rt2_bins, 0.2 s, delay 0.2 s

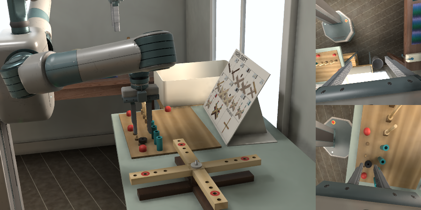R 445 -99 63, 0 0 -100, 100 3 0, 41. L 425 542 345, 0 0 -100, 0 100 0, 128. Base. Camera 267 -1494 673, 16 93 -34, 98 -18 -4

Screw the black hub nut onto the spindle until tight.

0 128 128 128 128 128 128 174 128 128 128 128 128 128 0 128 128 128
